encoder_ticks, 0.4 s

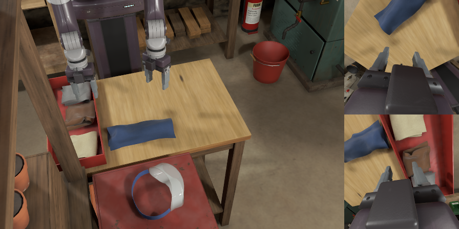R joints -4 30 39 88 1 12 13, 482 -158 947, 19 2 -98, -17 -98 -5, 57. L joints -9 45 12 95 5 22 -45, 501 109 964, 10 -5 -99, -76 -65 -4, 67. Torso joints 815. Base. Camera 1496 -49 1874, -66 14 -74, 24 97 -3
2002,2384,2490,3052,2059,2186,2195,57,1942,2555,2188,3125,2110,2302,1532,67,815,0,0,2048

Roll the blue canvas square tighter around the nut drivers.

1983,2437,2459,2990,2046,2238,2031,65,1940,2592,2181,3076,2114,2308,1431,67,815,0,0,2048
